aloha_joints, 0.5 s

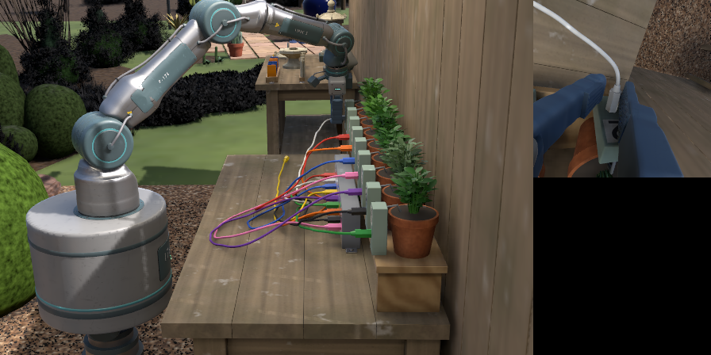R joints -28 45 63 17 63 25, 643 401 141, 3 31 -95, 6 95 31, 22. Torso joints 106. Base. Camera 425 -1588 610, 0 95 -31, 100 -1 -3
[-0.492, 0.778, 1.094, 0.295, 1.104, 0.441, 0.25, 0.106, 0.000, 0.000, 0.000]

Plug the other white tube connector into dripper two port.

[-0.498, 0.752, 1.116, 0.293, 1.111, 0.446, 0.25, 0.106, 0.000, 0.000, 0.000]
